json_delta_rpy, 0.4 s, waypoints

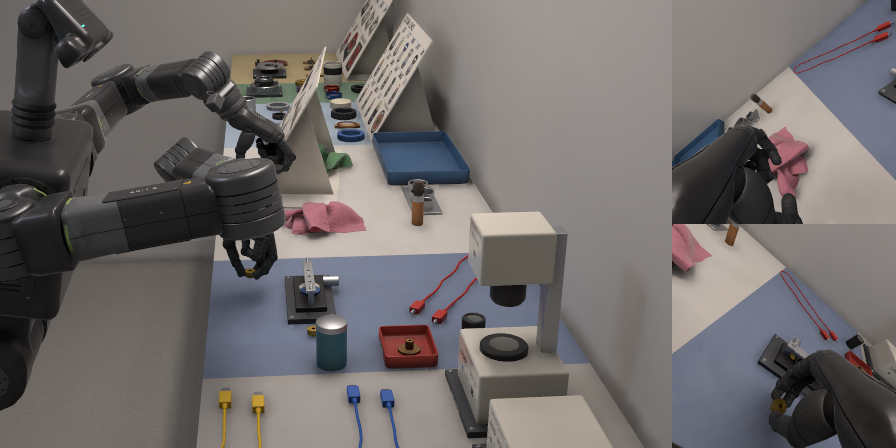R 387 43 46, 0 0 -100, 100 -2 0, 10, tips 15 32 124, 24 57 125, 6 57 125, -10 42 56, -22 42 51. L 422 304 127, 0 0 -100, -100 2 0, 22, tips 16 -21 107, 16 -73 108, 6 -43 74, -10 -40 66, -21 -39 59. Base. Camera 381 -1491 733, 9 93 -37, 99 -10 0

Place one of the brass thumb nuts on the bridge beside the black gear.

{"right": {"position": {"x": 24.4, "y": 2.3, "z": 41.8}, "grip": 0.00, "thumb": {"thumb_x": 1.2, "thumb_y": 16.1, "thumb_z": -5.4}, "index": {"index_x": -2.5, "index_y": -7.6, "index_z": -2.8}, "middle": {"middle_x": -0.2, "middle_y": -7.6, "middle_z": -3.3}, "ring": {"ring_x": -0.1, "ring_y": 0.3, "ring_z": -0.4}, "little": {"little_x": 0.4, "little_y": 0.0, "little_z": -0.1}}, "left": {"position": {"x": 0.1, "y": -0.2, "z": 0.1}, "thumb": {"thumb_x": 0.0, "thumb_y": -0.1, "thumb_z": 0.0}, "index": {"index_x": -0.2, "index_y": 0.0, "index_z": -0.1}, "middle": {"middle_x": 0.5, "middle_y": -0.3, "middle_z": 0.4}, "ring": {"ring_x": 0.0, "ring_y": -0.1, "ring_z": 0.1}, "little": {"little_x": 0.3, "little_y": -0.3, "little_z": -0.9}}}
